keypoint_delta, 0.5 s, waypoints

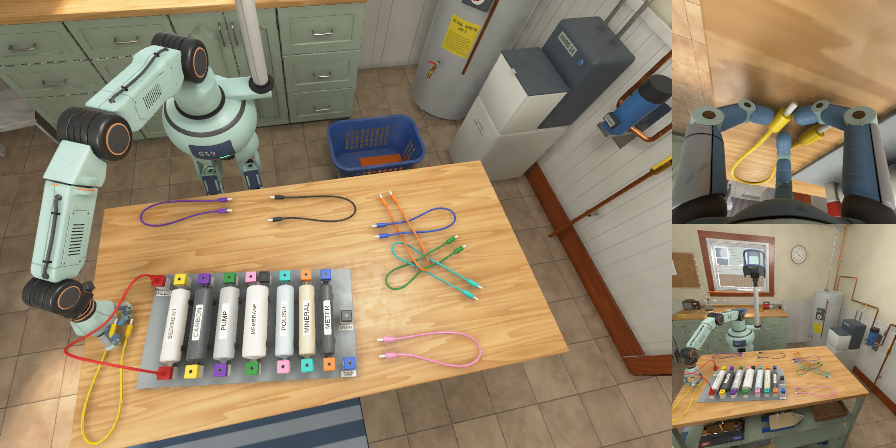R -561 935 120, 0 99 -17, 100 -1 -2, 26, tips 0 -21 132, 18 10 132, -19 11 132. Base. Camera 937, 4 90 44, 100 -4 0

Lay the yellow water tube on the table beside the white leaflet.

R500500500509500500491500500t500502500i498499500m506497500 B500500500
